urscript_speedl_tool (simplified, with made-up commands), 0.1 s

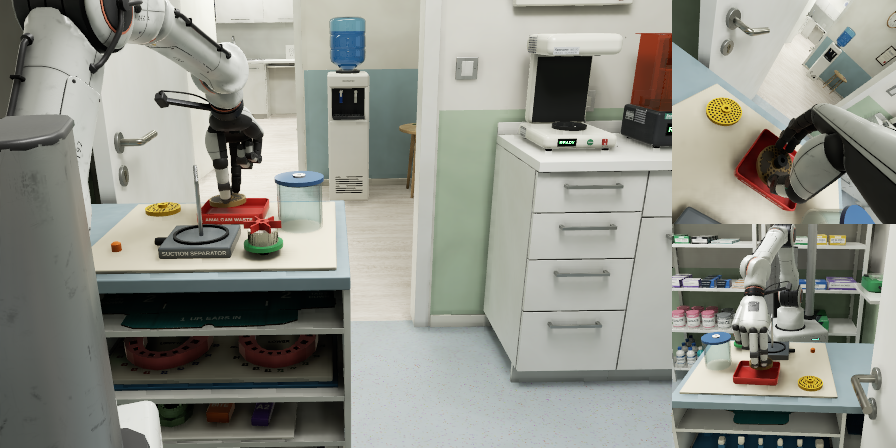R -237 324 1196, 0 100 -1, -4 1 100, 51, tips 21 29 177, 34 98 178, 9 104 177, -14 60 80, -31 60 72. Base. Camera 397, 0 32 95, 100 1 0

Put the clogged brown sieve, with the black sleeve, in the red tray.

speedl(in_tool([-0.036, 0.029, 0.001, 0.00, 0.00, 0.00]), a=5)
rq_move(187)
set_thumb([0.000, 0.000, 0.000])
set_index([0.000, 0.000, 0.000])
set_middle([0.000, 0.000, 0.000])
set_ring([0.000, 0.000, 0.000])
set_little([0.000, 0.000, 0.000])
set_base([0.000, 0.000, 0.00])
